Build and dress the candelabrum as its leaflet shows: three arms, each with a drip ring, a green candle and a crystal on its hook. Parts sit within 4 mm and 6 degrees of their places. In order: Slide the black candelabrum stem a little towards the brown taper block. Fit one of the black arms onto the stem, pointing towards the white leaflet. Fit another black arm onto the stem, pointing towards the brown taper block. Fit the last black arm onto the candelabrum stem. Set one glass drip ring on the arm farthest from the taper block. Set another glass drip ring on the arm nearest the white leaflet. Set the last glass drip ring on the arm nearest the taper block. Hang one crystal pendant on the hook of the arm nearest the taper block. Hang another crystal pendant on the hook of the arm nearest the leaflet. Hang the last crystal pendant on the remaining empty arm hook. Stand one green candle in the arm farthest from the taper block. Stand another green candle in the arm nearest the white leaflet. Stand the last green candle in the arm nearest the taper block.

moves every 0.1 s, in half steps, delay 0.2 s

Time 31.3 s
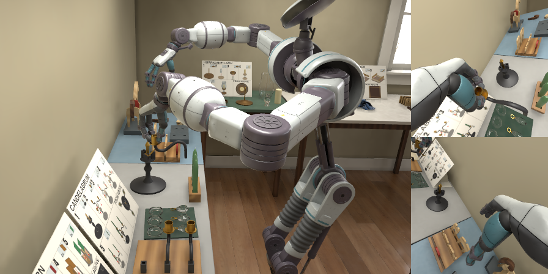C522 R444615731500600500420500441119t521486652i530630654m506630654e569560789 L448627584503600506591500459018t521462652i534423654m509424654e533585471

L445498553502430514500e423510570
L456516553500430513500e418518582
L468538554499430511500e416526595
L479552555497430509500e419534604
L491560547495440506500e432538598
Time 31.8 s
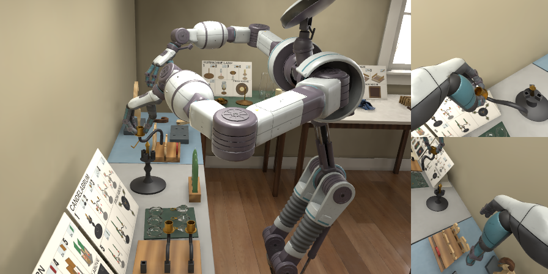C522 R444615731500600500420500441119t521486652i530630654m506630654e569560789 L437629595491599507599508513018t521462652i534423654m509424654e515588489

L499552536497456503500e451534578
L500532519497474503500
hold
L502502499
L502500499t505474491i497516494
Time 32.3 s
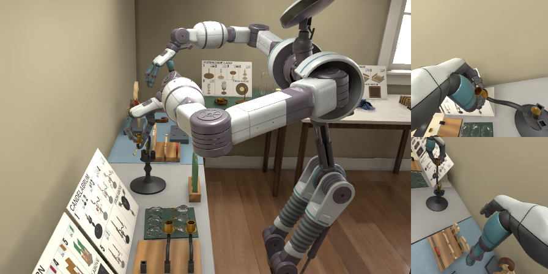C522 R444615732500600500420500441119t521486652i530630654m506630654e569560789 L435639602486599500589512544018t521462652i534423654m509424654e504594504

hold
hold
hold
L500506500502492499500
L499514498503486501500
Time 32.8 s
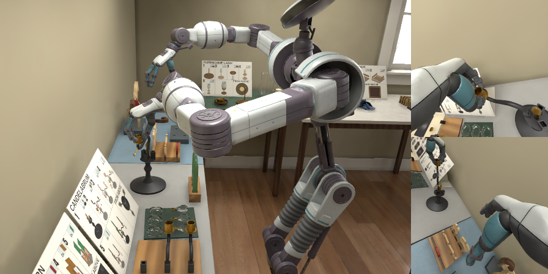C522 R444615732500600500420500441119t521486652i530630654m506630654e569560789 L435639602487599500589512544018t521462652i534423654m509424654e504594504

L500520500503484503500
L498518501503488503500
L498516501
L499514498
L502510499
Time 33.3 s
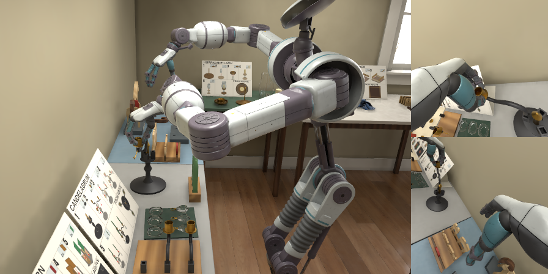C522 R444615732500600500420500441119t521486652i530630654m506630654e569560789 L435644602485599501584512553018t521462652i534423654m509424654e503598507

L502508499
L502504499
L504504499
L504502499
L504504499
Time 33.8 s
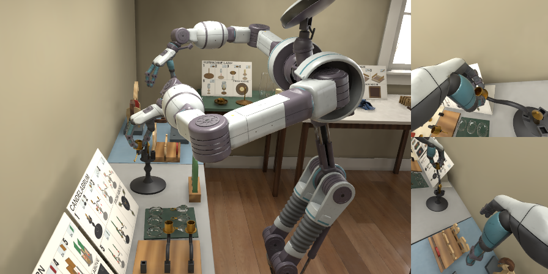C522 R444615731500600500420500441119t521486652i530630654m506630654e569560789 L435646602485599501584512553018t521462652i534423654m509424654e504599507

L499506498501500497500e498496501
L496512499502500493500e497498503
L489518499503498491500e499504504
L487524500505500488500e500510506
L487528498505500488500e501510504
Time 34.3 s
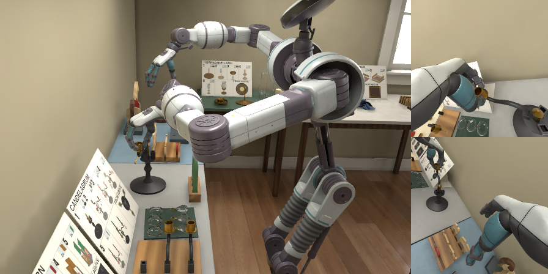C522 R444615731500600500420500441119t521486652i530630654m506630654e569561789 L435649602490599502584507554018t521462652i534424654m509424654e504600507

L489530499503500489500
L494522500t506474491
L499514503
L501508502
L501504504502500499500
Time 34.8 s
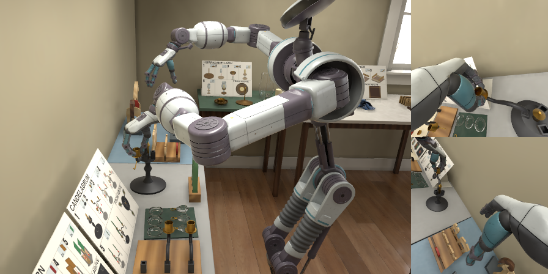C522 R444615731500600500420500441119t521486652i530630654m506630654e569560789 L433655601496600504584501554018t521462652i534423654m509424654e504602508

hold
hold
Lt505480494i498513495m500509496
Lt502493499i499504499m500503499
L502504506t500501500i500499500m499500500
Lm499500500
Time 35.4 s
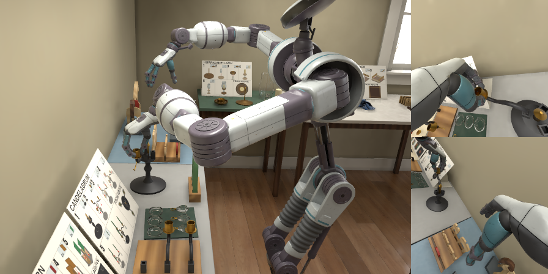C522 R444615731500600500420500441119t521486652i530630654m506630654e569560789 L433655601496600504584501554018t521462652i534423654m509423654e504603508

Lt500501500m500500499
Lt500501500i499500500m501500500
Lt500503500i500497500m501498500
Lt501507500i500492500m501492500
L501500502t501510501i500487500m501488500
